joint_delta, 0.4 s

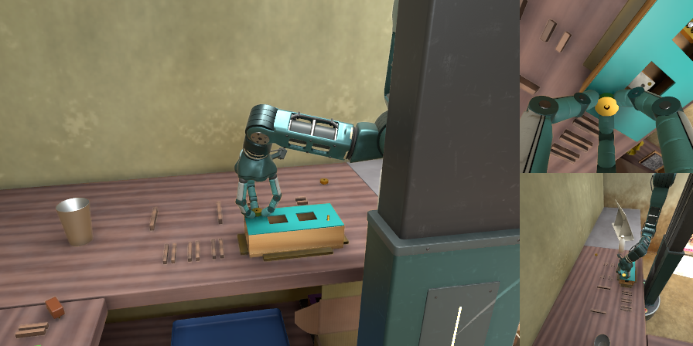R joints -75 -6 107 -36 -84 -116, 220 269 77, 0 1 -100, -99 -15 0, 19, tips 0 -18 151, 16 9 151, -14 8 151. Torso joints 839. Base. Camera -621 358 534, 91 -11 -39, -13 -99 -3

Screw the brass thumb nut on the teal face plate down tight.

R491576418453269786485t500525485i470483479m531484477 B500500500
